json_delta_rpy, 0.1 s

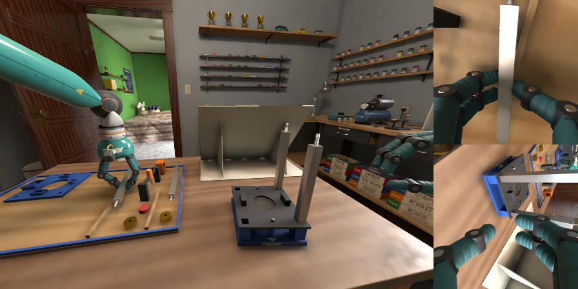R 516 -187 159, 3 81 -59, 2 59 81, 22, tips 0 -20 146, 12 19 146, -12 19 146. L 469 434 38, 0 0 -100, -63 77 0, 10, tips 0 13 143, 12 -13 146, -12 -13 145. Base. Head 19 17. Camera 196 31 285, 90 32 -30, 33 -94 0

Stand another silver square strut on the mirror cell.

{"right": {"grip": 0.17}, "left": {"position": {"x": 0.2, "y": -0.5, "z": 7.4}, "rotation": {"roll": -0.2, "pitch": -0.1, "yaw": 0.2}, "grip": 0.00}}
